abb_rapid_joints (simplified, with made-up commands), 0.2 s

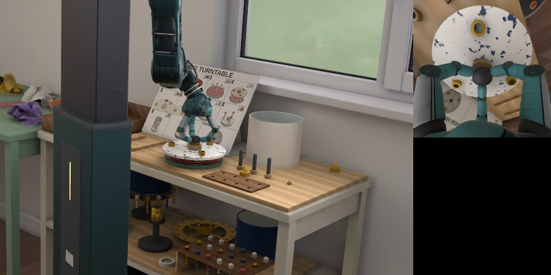R joints -50 18 70 -39 -96 -80, 377 253 863, -1 0 -100, -63 78 1, 36, tips 0 -26 136, 23 13 136, -23 13 136. Torso joints 818. Base. Camera -869 -1530 1449, 57 78 -25, 82 -57 6
MoveAbsJ [-50.4,17.9,70.2,-38.9,-95.9,-80.1], v10, fine, tool0;
g_MoveTo 35.6;
Set_thumb [0.0,-26.2,135.9];
Set_index [22.6,13.0,135.8];
Set_middle [-22.6,13.0,136.0];
Set_torso [817.7];
Set_base [0.0,0.0,0.0];

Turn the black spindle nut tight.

MoveAbsJ [-50.1,11.3,79.6,-38.2,-79.6,-104.6], v200, fine, tool0;
g_MoveTo 39.0;
Set_thumb [0.0,-27.5,135.9];
Set_index [24.4,13.9,134.8];
Set_middle [-24.5,13.4,135.8];
